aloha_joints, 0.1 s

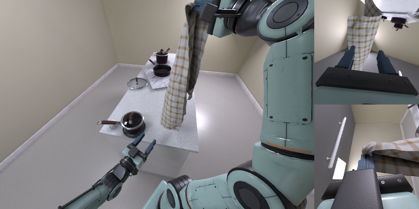R joints 26 -30 0 57 6 46 60, 194 -454 1621, 90 -42 9, 0 -20 -98, 3. L joints -9 21 40 138 -40 -41 -3, 213 -222 1139, 14 -99 -3, 99 14 0, 60. Torso joints 332. Camera 10 -61 1623, 48 -54 -69, -75 -67 0
[-0.158, 0.372, 0.702, 2.415, -0.695, -0.714, -0.049, 0.63, 0.446, -0.527, 0.002, 0.996, 0.105, 0.799, 1.049, 0.03, 0.332]

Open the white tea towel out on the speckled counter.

[-0.202, 0.394, 0.684, 2.408, -0.624, -0.722, -0.106, 0.63, 0.557, -0.544, 0.055, 1.044, 0.071, 0.733, 1.107, 0.06, 0.332]
